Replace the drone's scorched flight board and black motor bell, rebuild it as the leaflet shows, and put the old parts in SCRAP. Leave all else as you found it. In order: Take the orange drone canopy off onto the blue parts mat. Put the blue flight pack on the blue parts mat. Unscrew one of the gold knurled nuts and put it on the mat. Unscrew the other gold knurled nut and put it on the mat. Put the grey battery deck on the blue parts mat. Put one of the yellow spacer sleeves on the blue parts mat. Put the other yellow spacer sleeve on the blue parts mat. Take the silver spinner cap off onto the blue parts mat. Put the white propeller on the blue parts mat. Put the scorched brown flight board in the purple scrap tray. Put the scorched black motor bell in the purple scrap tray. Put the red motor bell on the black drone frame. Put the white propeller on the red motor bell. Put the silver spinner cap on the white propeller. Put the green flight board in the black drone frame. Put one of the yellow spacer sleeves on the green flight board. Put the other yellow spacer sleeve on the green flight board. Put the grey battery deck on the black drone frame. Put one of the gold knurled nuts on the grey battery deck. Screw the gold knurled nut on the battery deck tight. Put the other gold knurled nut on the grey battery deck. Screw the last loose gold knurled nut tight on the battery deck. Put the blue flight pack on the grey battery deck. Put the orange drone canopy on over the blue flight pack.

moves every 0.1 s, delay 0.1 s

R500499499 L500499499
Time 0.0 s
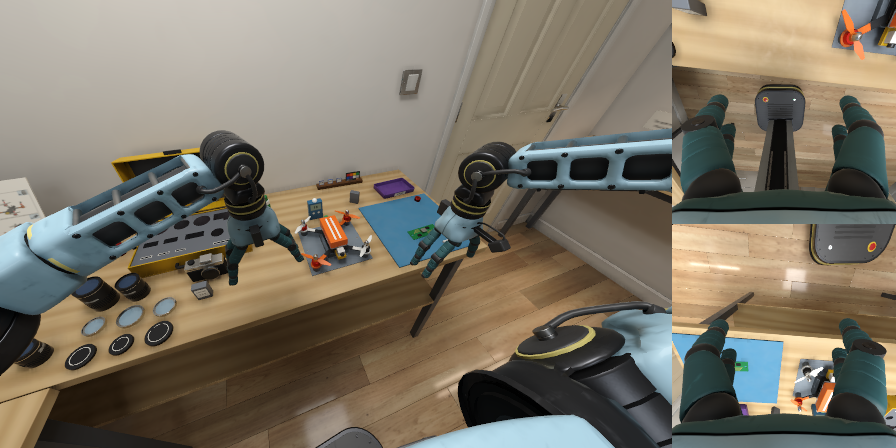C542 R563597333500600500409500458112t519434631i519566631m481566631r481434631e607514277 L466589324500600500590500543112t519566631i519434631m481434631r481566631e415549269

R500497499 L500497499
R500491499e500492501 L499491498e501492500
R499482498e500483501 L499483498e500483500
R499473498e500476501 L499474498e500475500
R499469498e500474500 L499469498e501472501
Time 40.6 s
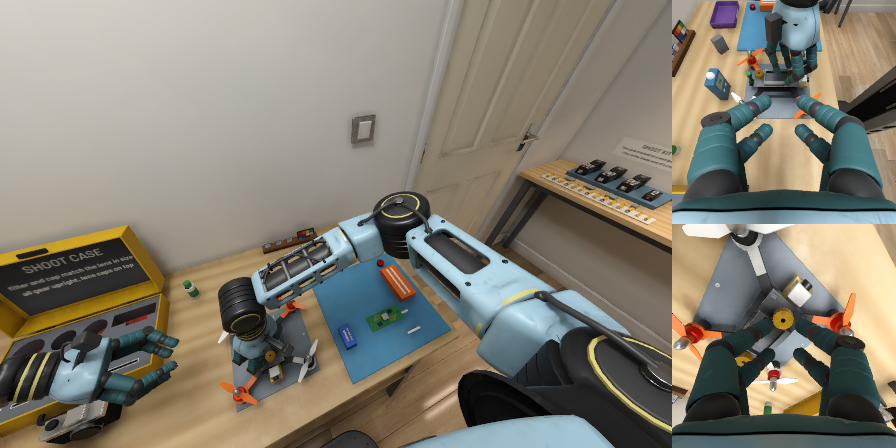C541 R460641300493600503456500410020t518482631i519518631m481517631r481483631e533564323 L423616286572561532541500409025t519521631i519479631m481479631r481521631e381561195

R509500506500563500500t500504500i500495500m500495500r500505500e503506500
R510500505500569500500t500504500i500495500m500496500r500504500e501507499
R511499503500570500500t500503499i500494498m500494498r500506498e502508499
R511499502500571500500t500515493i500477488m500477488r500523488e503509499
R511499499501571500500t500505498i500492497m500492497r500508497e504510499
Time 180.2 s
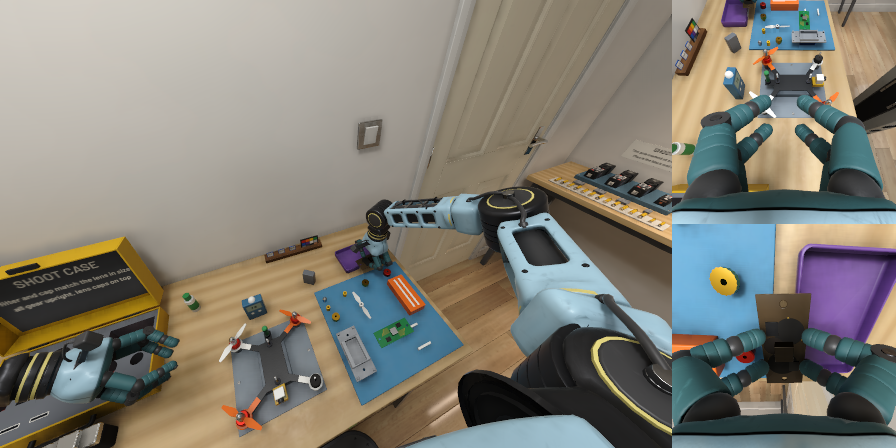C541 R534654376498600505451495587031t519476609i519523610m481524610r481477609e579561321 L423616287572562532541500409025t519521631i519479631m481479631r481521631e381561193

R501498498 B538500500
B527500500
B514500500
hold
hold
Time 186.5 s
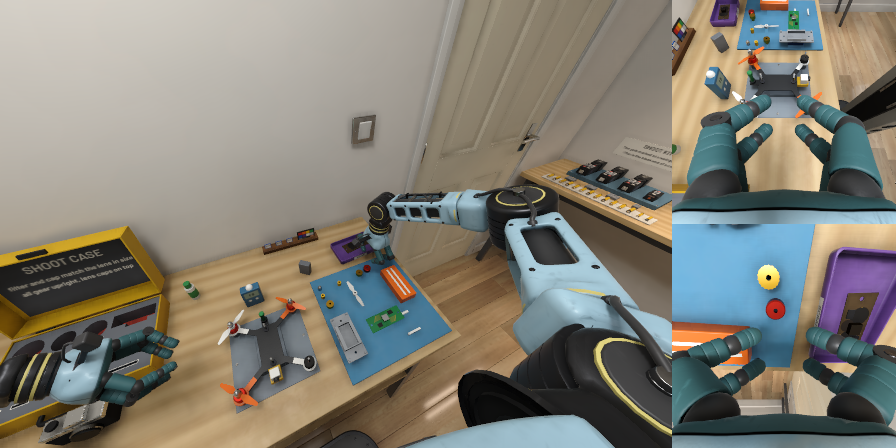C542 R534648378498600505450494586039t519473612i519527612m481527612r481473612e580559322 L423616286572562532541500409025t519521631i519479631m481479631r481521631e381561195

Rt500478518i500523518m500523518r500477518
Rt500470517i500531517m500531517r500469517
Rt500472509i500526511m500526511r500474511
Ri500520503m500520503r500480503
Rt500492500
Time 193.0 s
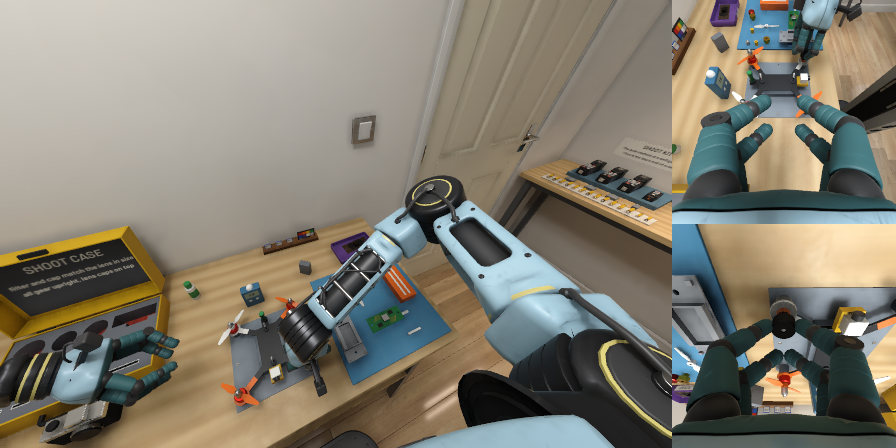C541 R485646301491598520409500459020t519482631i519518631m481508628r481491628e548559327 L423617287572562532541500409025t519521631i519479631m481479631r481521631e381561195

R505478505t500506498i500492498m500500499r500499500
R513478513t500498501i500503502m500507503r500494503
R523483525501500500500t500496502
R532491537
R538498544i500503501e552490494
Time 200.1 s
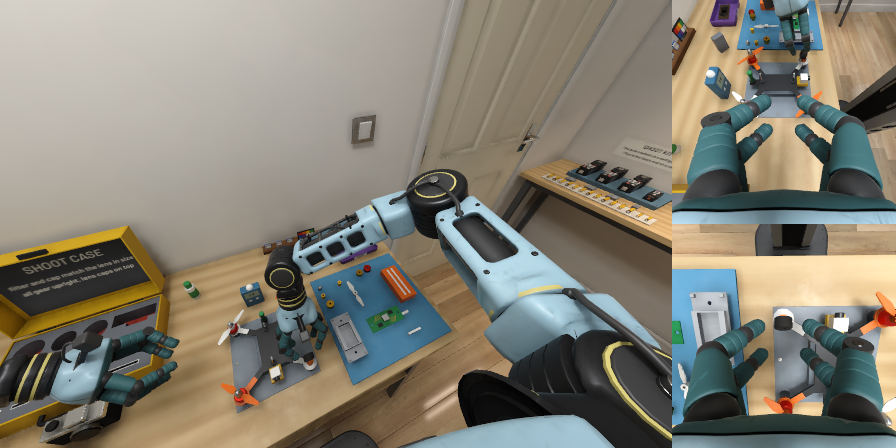C542 R484640303513595471409500459038t519473631i519527631m481527631r481473631e547556327 L423616286572562532541500409025t519521631i519479631m481479631r481521631e381561195

R502514501501501500500
R502521501
R501522501
R501521500
R501517499
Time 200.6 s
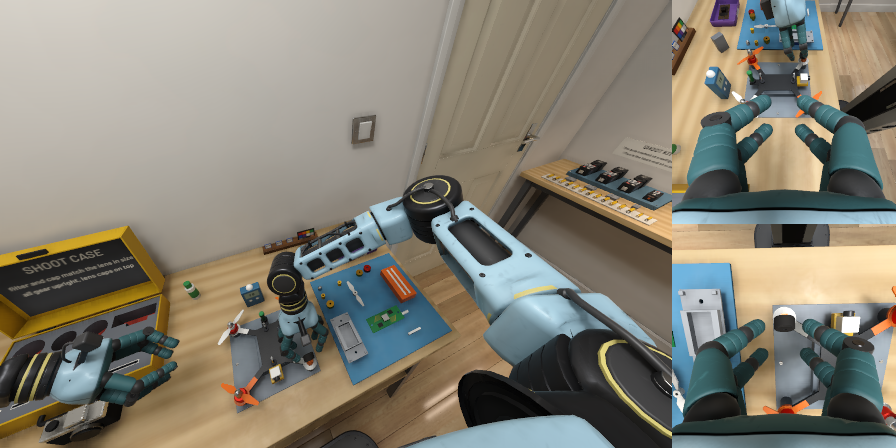C541 R485646304513595472408500460038t519473631i519527631m481527631r481473631e545559327 L423616286572562532541500409025t519521631i519479631m481479631r481521631e381561195

R501510499
R501504499
hold
hold
Rt500506500i500494500m500494500r500506500
Rt500512500i500488500m500488500r500512500
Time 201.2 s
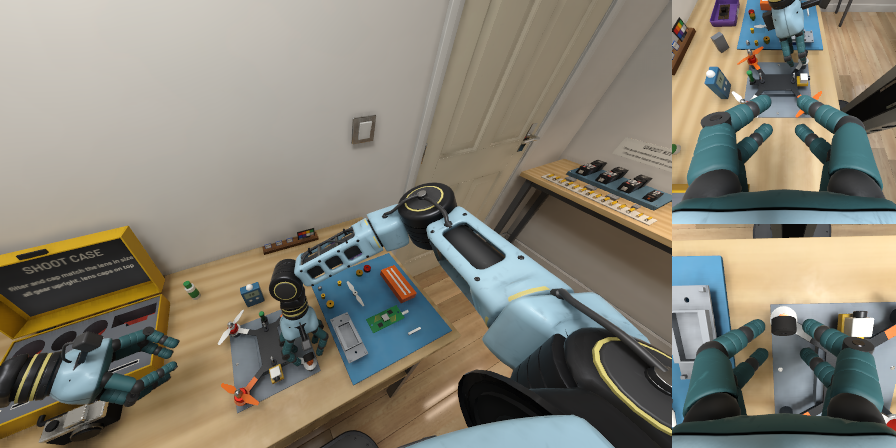C541 R484650303513595472408500460038t519473631i519527631m481527631r481473631e544562327 L423616286572562532541500409025t519521631i519479631m481479631r481521631e381561195

Rt500512500m500488500r500512500
Rt500502499i500496499m500495499r500504499
Rt500505498i500491497m500492497r500508497
Rt500509496i500483493m500486494r500513494
Rt500512496i500481493m500484493r500516493
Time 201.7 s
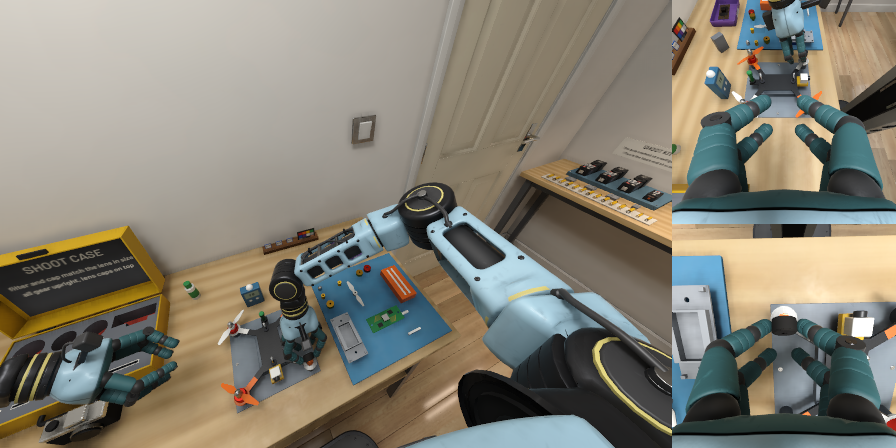C542 R484650303512595472408500460023t519481631i519520631m481516631r481484630e545562327 L423616286572562532541500409025t519521631i519479631m481479631r481521631e381561195

R501498501t500513495i500480492m500487494r500513494
R501495501t500513496i500481493r500508497
R500493502t500512496e500493501
R500492502t500508498i500488496m500498500r500502500
R500489502t500503500i500494499m500502502r500498502
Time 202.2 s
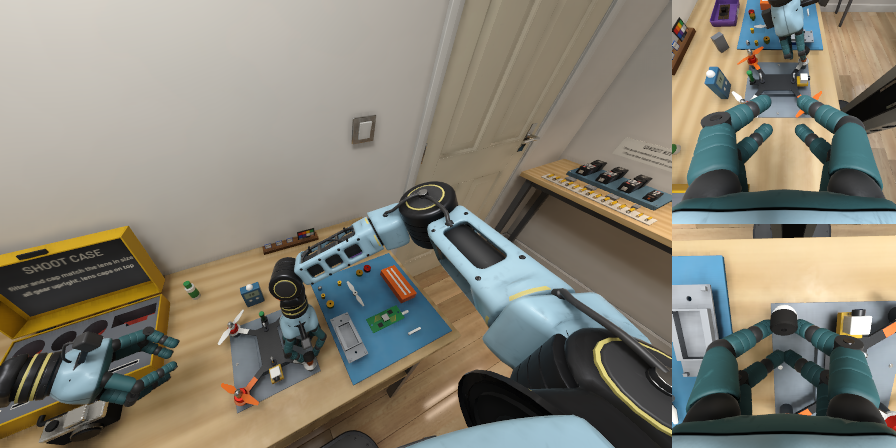C541 R484649304512595472408500460012t519486629i519514629m481506627r481494627e545561327 L423616286572562532541500409025t519521631i519479631m481479631r481521631e381561195

R500485502t500500501i500500501m500498500r500502500
R500483502t500494503i500508504m500507503r500493503
R501487502t500496502
R501492501t500496502
hold
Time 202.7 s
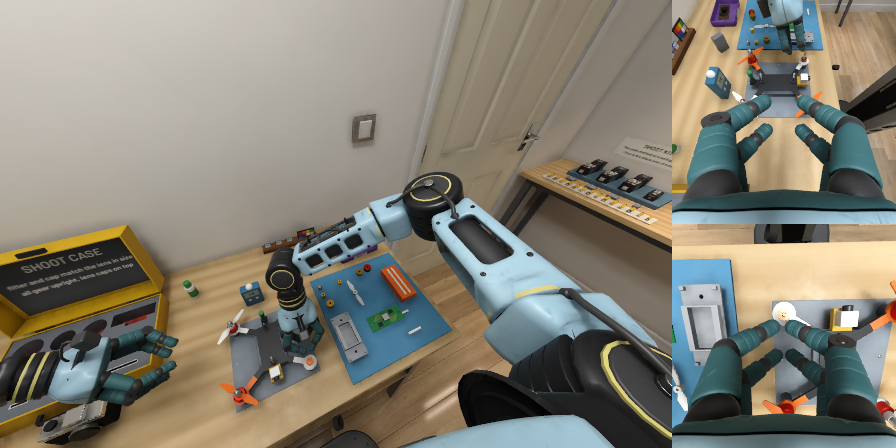C541 R484643305512595472408500460007t519487630i519511630m481511630r481489630e545557327 L423616286572562532541500409025t519521631i519479631m481479631r481521631e381561195

hold
R501500499r500499501
hold
hold
hold
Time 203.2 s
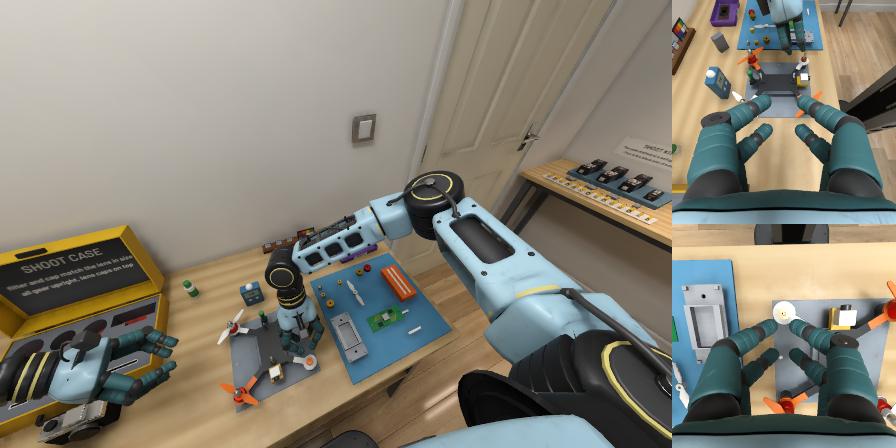C542 R484642305512595472408500460011t519486631i519513631m481514631r481486631e546556327 L423616286572562532541500409025t519521631i519479631m481479631r481521631e381561195

hold
hold
hold
R502491500t500496500i500504501m500504501r500496500
R504483498499500500500t500484500i500516501m500516501r500485500
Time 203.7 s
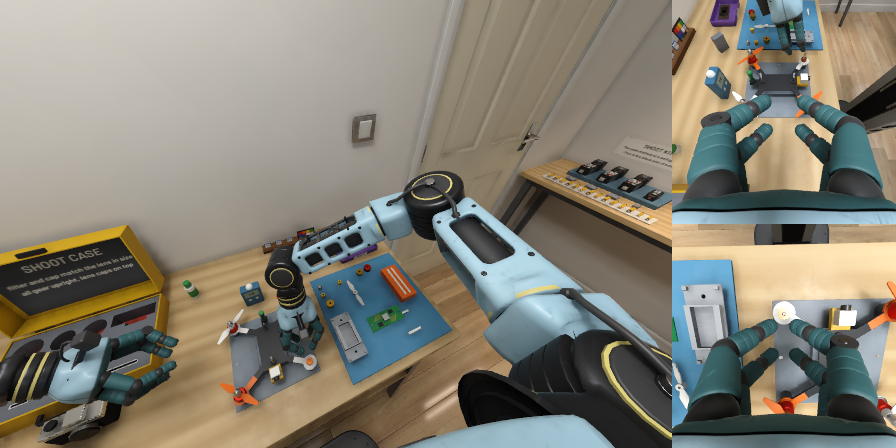C542 R484642305512595472408500460011t519486631i519513631m481514631r481486631e546556327 L423616286572562532541500409025t519521631i519479631m481479631r481521631e381561195

R512477492498500499500t500473500i500528500m500528500r500473500
R521477485496500498500t500465500i500536500m500536500r500465500
R533481476493499497500t500470499i500532499m500532499r500468499
R542487469490499496500t500481499e530496500 Le500501500
R547492465488499495500m500511499e533498499
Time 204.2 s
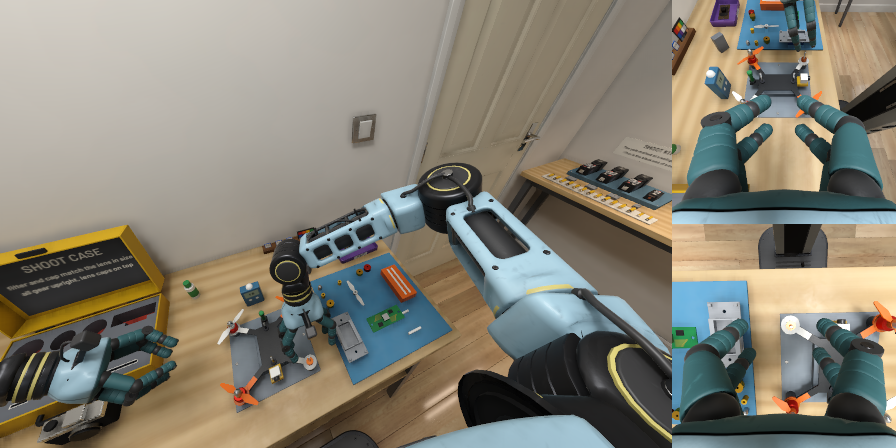C541 R490634301514594468408500460081t519450632i519547632m481547632r481453632e552553328 L423616286572562532541500409025t519521631i519479631m481479631r481521631e381561195

R549495464488499494500
R548496464488499494500
R547497465488499494500
R542500468490499495500i500501500
R536503472492500496500e523505495
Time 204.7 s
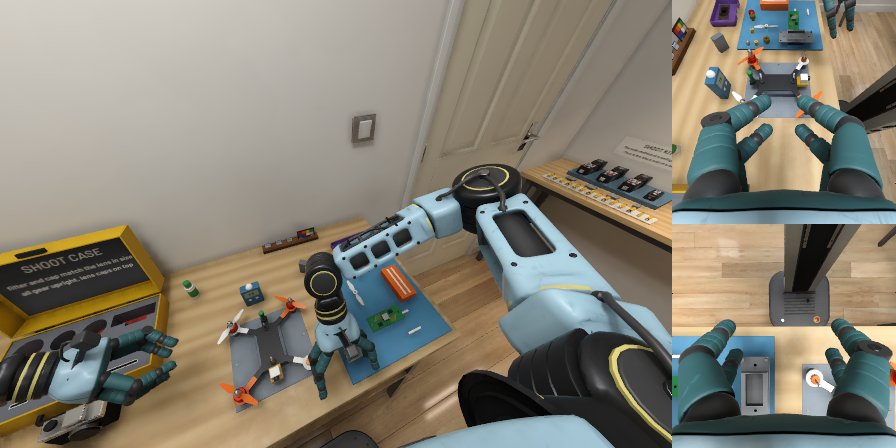C541 R510631285521586454409500459099t519442631i519557631m481558631r481443631e567553327 L423616287572562532541500409025t519521631i519479631m481479631r481521631e381561195

R526507480495500497500e514503497
R517509488496500498500
R508507494
hold
hold
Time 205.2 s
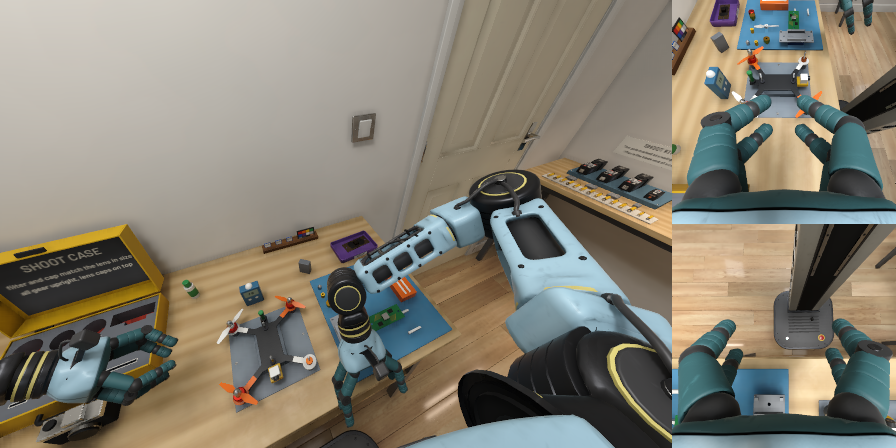C541 R521633277524581447409500458100t519442631i519558631m481558631r481442631e573555325 L423615287572562532541500409025t519521631i519479631m481479631r481521631e381561195

hold
hold
B494500500
B483500500
B471500500
